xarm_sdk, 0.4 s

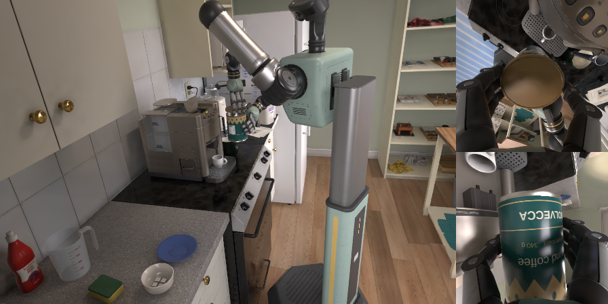R 439 70 261, 11 91 -41, -99 11 0, 92, tips 0 -55 145, 23 53 147, 0 55 146, -23 53 147. L 438 74 365, 1 1 -100, 83 -56 0, 101, tips 0 60 146, 23 -54 147, 0 -58 146, -23 -54 147. Base. Camera -552 1174 790, 64 -65 -41, -74 -67 -9
right.set_servo_cartesian([439.1, 70.3, 260.8, -179.4, 66.0, -95.9])
right.set_gripper_position(622)
right.move_thumb(0.0, -55.3, 144.9)
right.move_index(23.0, 53.4, 146.6)
right.move_middle(0.0, 54.6, 146.3)
right.move_ring(-23.0, 52.6, 146.6)
left.set_servo_cartesian([437.8, 73.5, 365.1, 180.0, -0.9, 55.9])
left.set_gripper_position(682)
left.move_thumb(0.0, 60.5, 145.6)
left.move_index(23.0, -54.1, 147.5)
left.move_middle(0.0, -58.4, 146.5)
left.move_ring(-23.0, -54.0, 147.1)
base.move(0.0, 0.0, 0.0)

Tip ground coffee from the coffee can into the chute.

right.set_servo_cartesian([439.3, 70.3, 261.1, -179.3, 66.0, -95.9])
right.set_gripper_position(521)
right.move_thumb(0.0, -16.9, 140.0)
right.move_index(23.0, 31.1, 145.8)
right.move_middle(0.0, 32.2, 145.6)
right.move_ring(-23.0, 29.2, 145.5)
left.set_servo_cartesian([428.2, 57.2, 371.6, 180.7, -0.6, 63.4])
left.set_gripper_position(579)
left.move_thumb(0.0, 23.3, 143.6)
left.move_index(23.0, -37.1, 147.5)
left.move_middle(0.0, -34.2, 146.6)
left.move_ring(-23.0, -35.1, 147.1)
base.move(-0.1, 0.1, 0.0)
